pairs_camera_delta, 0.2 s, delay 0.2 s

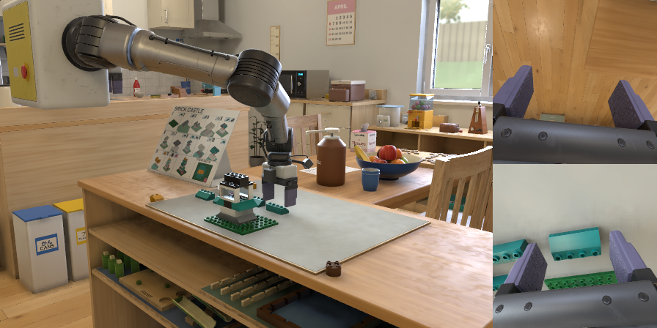R 95 101 1355, 1 98 20, 64 15 -75, 78. L -547 -302 1911, 1 98 20, 62 15 -77, 94. Base. Camera 413, -1 -98 -20

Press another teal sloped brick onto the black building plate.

R: position x=+0 y=+19 z=+4 rotation rx=+0.0 ry=+0.0 rz=+0.0 grip=-28 | L: position x=+0 y=+0 z=+0
